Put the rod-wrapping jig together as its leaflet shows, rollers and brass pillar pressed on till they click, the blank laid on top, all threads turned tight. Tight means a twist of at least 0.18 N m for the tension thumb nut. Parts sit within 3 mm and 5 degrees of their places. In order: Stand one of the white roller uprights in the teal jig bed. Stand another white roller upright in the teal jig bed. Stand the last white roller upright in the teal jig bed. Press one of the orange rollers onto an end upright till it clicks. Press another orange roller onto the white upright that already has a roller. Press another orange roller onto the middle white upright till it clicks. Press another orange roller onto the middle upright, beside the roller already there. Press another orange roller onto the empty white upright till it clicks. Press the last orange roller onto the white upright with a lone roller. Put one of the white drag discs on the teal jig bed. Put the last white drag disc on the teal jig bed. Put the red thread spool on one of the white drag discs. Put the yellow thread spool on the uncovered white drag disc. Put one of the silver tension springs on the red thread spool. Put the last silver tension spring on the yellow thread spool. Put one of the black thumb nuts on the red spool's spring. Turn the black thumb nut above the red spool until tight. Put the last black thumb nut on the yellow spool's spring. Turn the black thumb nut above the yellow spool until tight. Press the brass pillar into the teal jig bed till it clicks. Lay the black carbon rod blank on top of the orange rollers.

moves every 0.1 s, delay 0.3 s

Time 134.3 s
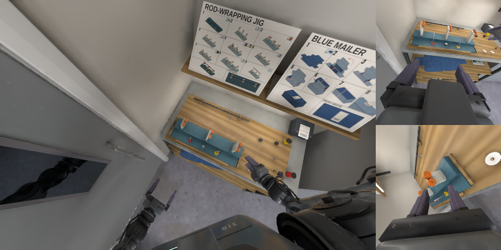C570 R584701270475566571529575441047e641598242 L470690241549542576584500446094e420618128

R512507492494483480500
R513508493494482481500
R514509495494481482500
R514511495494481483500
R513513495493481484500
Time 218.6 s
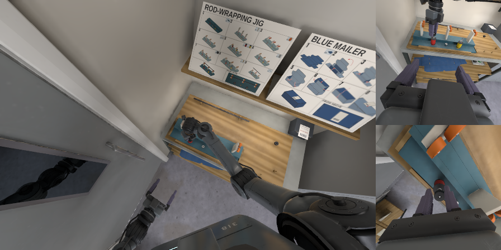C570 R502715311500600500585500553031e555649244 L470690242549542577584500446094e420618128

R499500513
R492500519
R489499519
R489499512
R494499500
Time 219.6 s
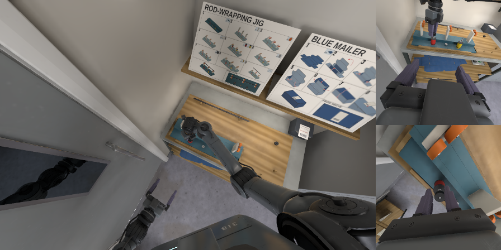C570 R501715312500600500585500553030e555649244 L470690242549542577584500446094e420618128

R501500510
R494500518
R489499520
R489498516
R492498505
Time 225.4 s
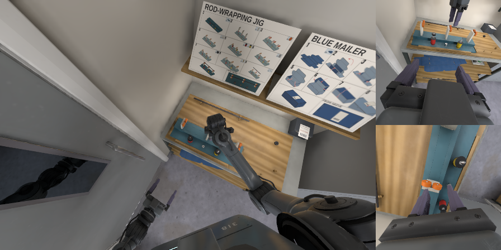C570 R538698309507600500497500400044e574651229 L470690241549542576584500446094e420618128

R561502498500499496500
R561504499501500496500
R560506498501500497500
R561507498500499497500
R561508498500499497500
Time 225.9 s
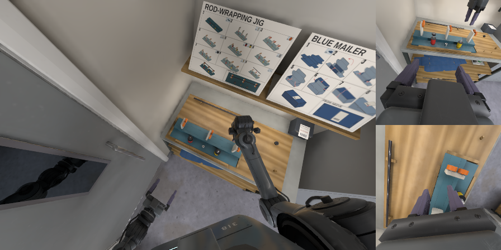C570 R572699307513599500499500400044e581649218 L470690241549542576584500446094e420618128

R560509499500499497500
R560511498500499496500
R560513499500499496500
R559514499500499496500
R558517499
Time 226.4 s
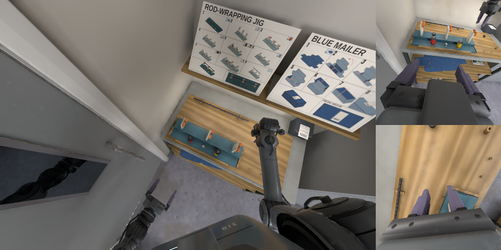C570 R603702305518598501500500400044e579650216 L470690241549542576584500446094e420618128

R557521499501499497500
R554526499501499496500e514497518
R549532499500499496500e516495520
R537534500500499496500
R523531501
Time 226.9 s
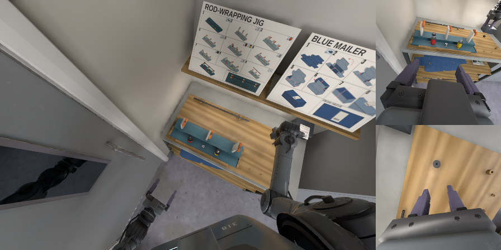C570 R639712303524597501503500400044e582649224 L470690241549542576584500446094e420618128

R510522501501500498500
R503509501
hold
hold
hold
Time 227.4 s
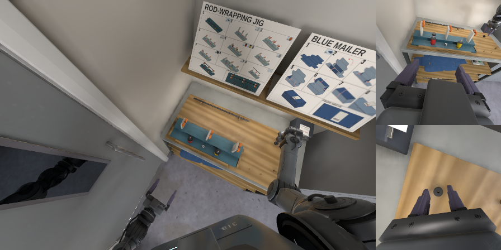C570 R657728302529596501504500400044e590647232 L470691241549542576584500446094e420618128

R499501500
R499502500
R499508501
R498513501
R498514501
R500512501500500500471
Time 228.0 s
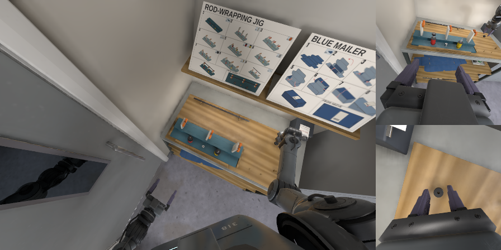C570 R657729302529596501504500400044e590647232 L470691241549542576584500446094e420618128

R501507500
hold
hold
hold
hold
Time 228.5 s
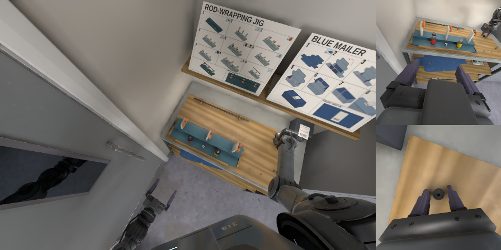C570 R656735302529596501504500400044e591647235 L470690241549542576584500446094e420618128

R500498500
R499489500
R498479500
R492468498
R483461496
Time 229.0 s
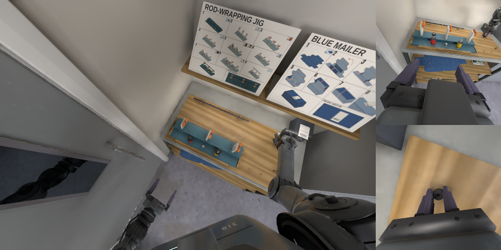C570 R656735302529596501504500400026e591647234 L470691241549542576584500446094e420618128

R469462493
R458466491
R451472489
R448477488
R446482489
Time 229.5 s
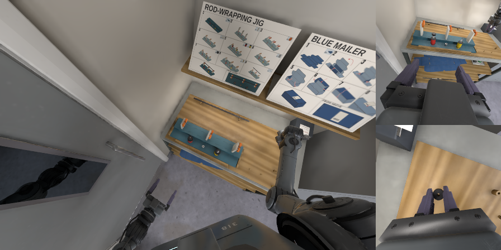C570 R648717301529596502504501400026e586648224 L470691241549542576584500446094e420618128

R445486489
R444488489
R444490488e523490487
R443492489e528489495
R442494489
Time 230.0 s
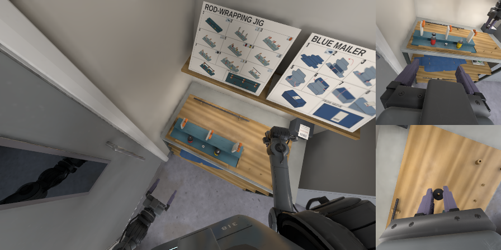C570 R620704296530596502504501400026e585647206 L470691241549542576584500446094e420618128

R443495489
R442497489
R442499490
R442500491
R442502491
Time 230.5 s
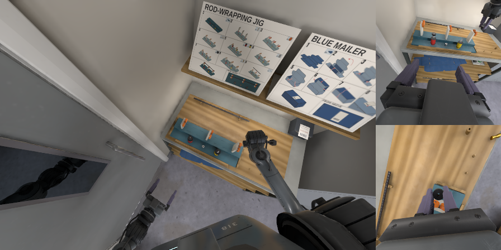C570 R588700290530595502504500400026e600640205 L470690241549542576584500446094e420618128

R443505492
R448508495
R456512499
R473514503
R489514506
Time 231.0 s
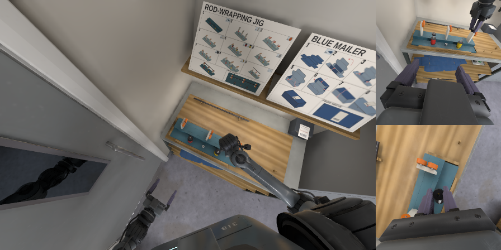C570 R559700286529596502504501400026e603642221 L470690241549542577584500446094e420618128

R498510505
hold
hold
hold
R508504501
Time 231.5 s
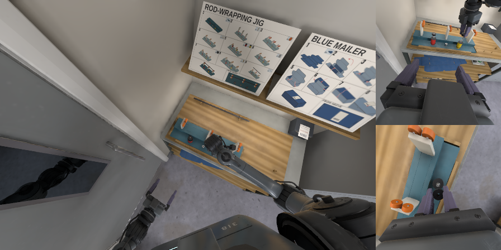C570 R544707287529596501504500400026e595646228 L470690241549542576584500446094e420618128

R515507501
R512509500
R505510500
R501509501
R500508500
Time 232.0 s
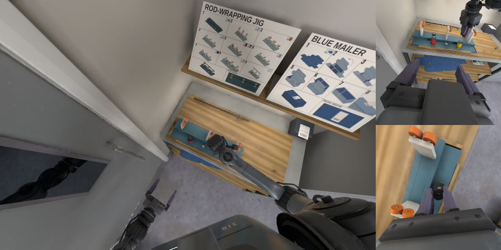C570 R547709288529596501504500400026e596645226 L470690241549542576584500446094e420618128

R500509500
R500508500
hold
hold
R501500500500500500510
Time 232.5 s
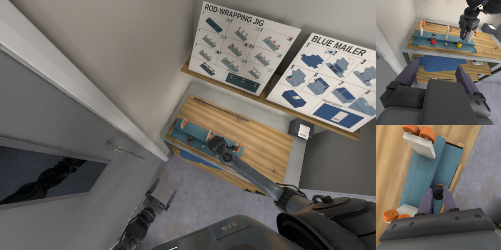C570 R548714288529596501504500400026e595646224 L470690241549542576584500446094e420618128

R501500500499500500504
R500501500499500501500
R498501500499500508500
R496500500499500516500
R497501499499500519500
R499501500499500518500
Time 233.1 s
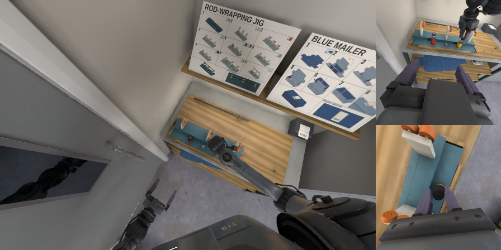C570 R548714288528596501504500400036e594646224 L470690241549542576584500446094e420618128

R500501502500500510500
R498500504
R492499503
R486499499
R490499496
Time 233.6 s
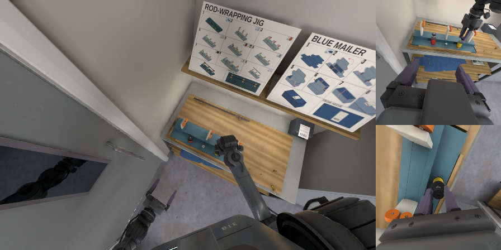C570 R547715288500600499503499400030e570648202 L470690241549542576584500446094e420618128

R503500494
R516501495
R521500499
R518500501499500500500
R510501504
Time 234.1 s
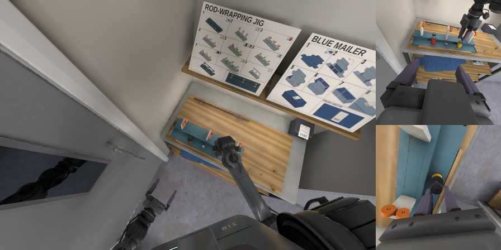C570 R544715287500600500504500400031e572648202 L470690241549542576584500446094e420618128

R497501506
R485500505
R480499501
R480499499
R490499496
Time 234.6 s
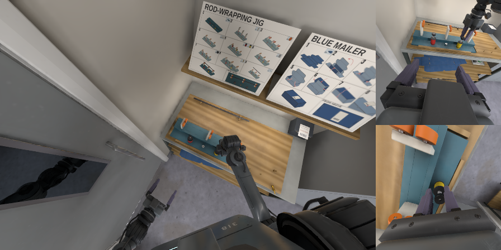C570 R550715288500600499504499400030e569648201 L470690241549542576584500446094e420618128

R503500494
R515501495
R521501499
R519501502
R510500504
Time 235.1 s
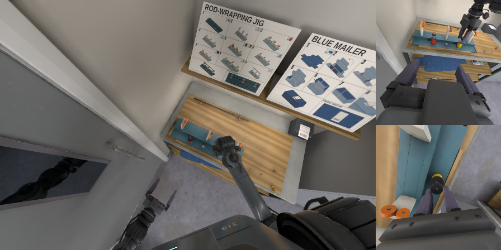C570 R544715287500600500504500400030e572648202 L470690241549542576584500446094e420618128

R496500506
R485500505
R480500501
R480500499
R490500496
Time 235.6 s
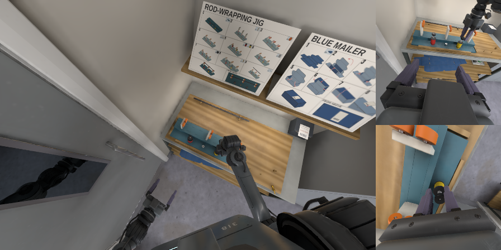C570 R550715288500600499504499400030e569648201 L470690241549542576584500446094e420618128

R503500494
R515500495
R521500499
R519500502
R511500504
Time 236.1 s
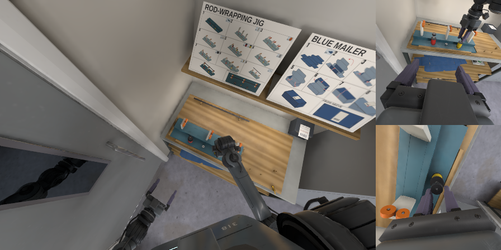C570 R544715287500600500504500400030e572648202 L470690241549542576584500446094e420618128

R497500506
R484500505
R479500501
R480500499
R490500496
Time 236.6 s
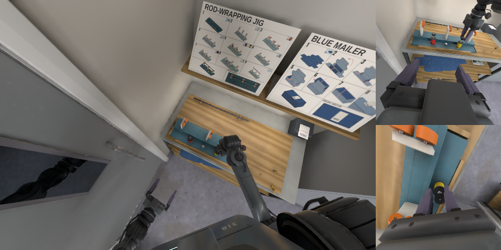C570 R550715288500600499504499400030e569648201 L470690241549542576584500446094e420618128

R503500494
R515500495
R522500499
R519500502
R511501504
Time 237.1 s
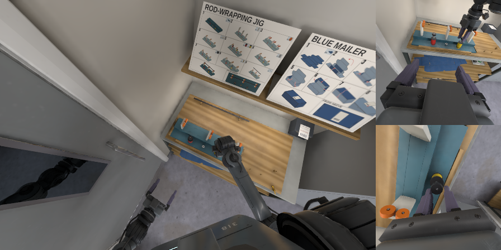C570 R544715287500600500504500400031e572648202 L470690241549542576584500446094e420618128

R497501506
R484500505
R479500501
R480499499
R490499496
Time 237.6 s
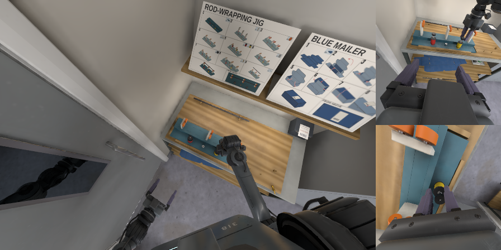C570 R551715288500600500504500400030e569648201 L470690241549542576584500446094e420618128

R503499494
R515501495
R521501499
R519501501
R511501504
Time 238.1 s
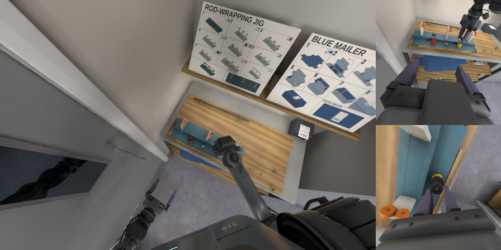C570 R544715287500600500504500400030e572648202 L470690241549542576584500446094e420618128

R497501505
R486500504
R489499500
R495499499
hold
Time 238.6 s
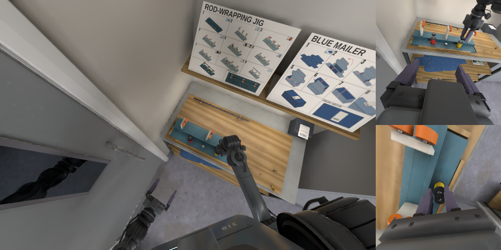C570 R551715288500600500504500400030e569648201 L470690241549542576584500446094e420618128

R499500499
hold
R500500499
R500500500
R500500503
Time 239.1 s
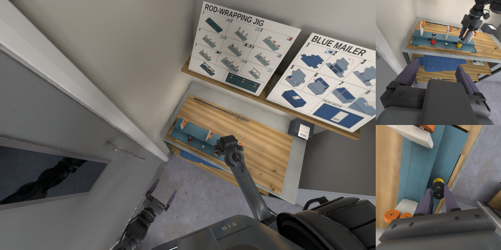C570 R547715288500600500504500400030e571648202 L470690241549542576584500446094e420618128

R498500505
R491500502
R485500499
R490500496
R502500494
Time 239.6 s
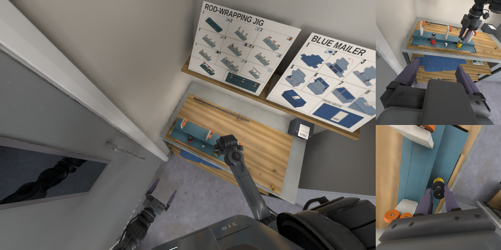C570 R547715288500600499504499400030e570648202 L470690241549542576584500446094e420618128

R515500495
R521500498
R520500501
R513500504
R500500505
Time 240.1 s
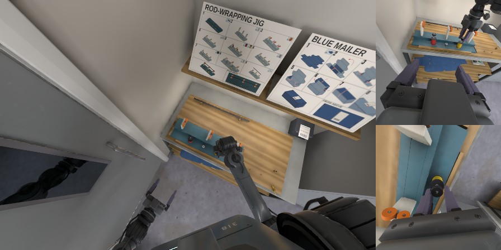C570 R547715287500600500504500400030e571648201 L470690242549542577584500446094e420618128

R487500506
R480500502
R479500500
R487500497
R498499494
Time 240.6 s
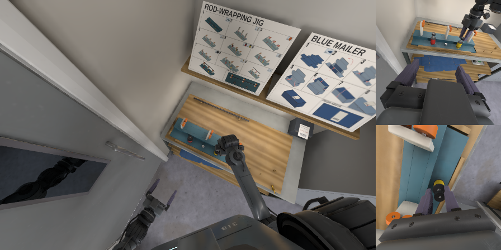C570 R549716288500600499504499400031e570648202 L470690241549542576584500446094e420618128

R511500494
R520501497
R521501500
R516501503
R504501505
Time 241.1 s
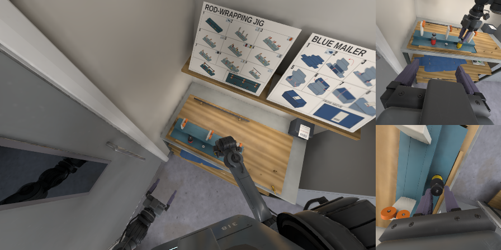C570 R546715287500600500504500400030e572648201 L470690242549542577584500446094e420618128

R490500506
R481500503
R478499501
R484499498
R494499495
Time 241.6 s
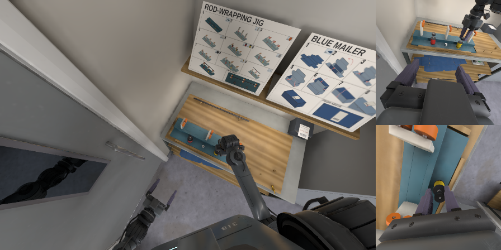C570 R548716288500600499504499400030e569648202 L470691241549542576584500446094e420618128

R508500494
R518500496
R522501499
R519501502
R507501505
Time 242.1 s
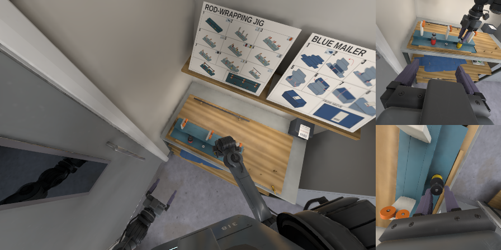C570 R544716287500600500504500400030e572648201 L470690241549542576584500446094e420618128

R495500506
R484500504
R477499501
R480499498
R489499496
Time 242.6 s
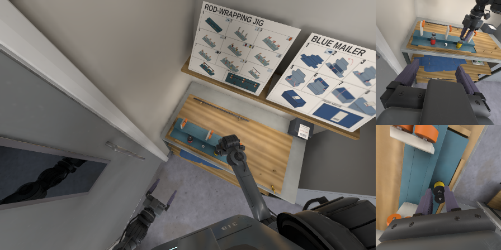C570 R550716288500600499504499400030e569648201 L470690241549542576584500446094e420618128

R503500495
R515500496
R513500500
R507501502500500500487
R502501502500500500500
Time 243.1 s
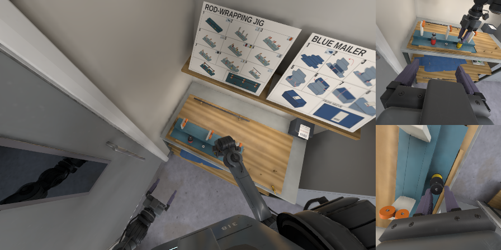C570 R544716287500600500504500400030e572648202 L470690241549542576584500446094e420618128

hold
hold
hold
hold
R500500500500504500500
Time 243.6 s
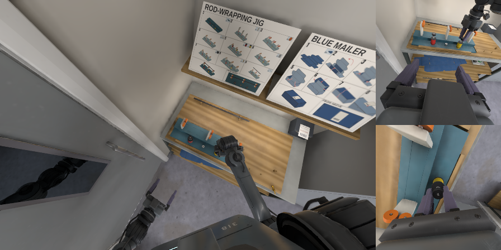C570 R547716288500600500504500400026e570648201 L470690241549542576584500446094e420618128

R500500500500523500500
R500500500500544500500
R500500500500553500500e499502507
R500500500500555500500
R500500500500556500500
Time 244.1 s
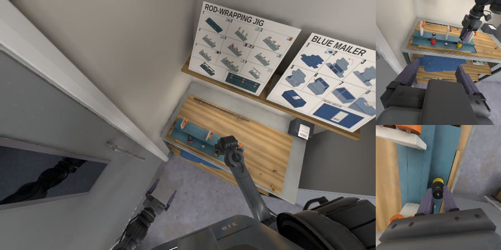C570 R547716288500600500480500402026e570648201 L470690241549542576584500446094e420618128

R500500500500556500500
R500500501499555500500
R500500501499550500500
R500500500500531500500
R501500499500512500500
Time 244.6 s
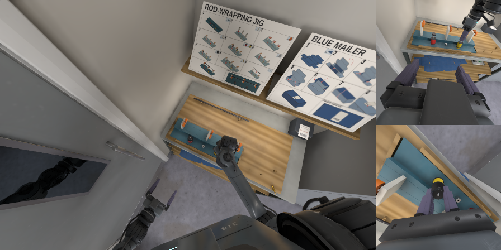C570 R547716288500600500405500467026e569649205 L470690241549542576584500446094e420618128

hold
hold
R500500500499520500500
R500500500499537500500
R500500500500535500500
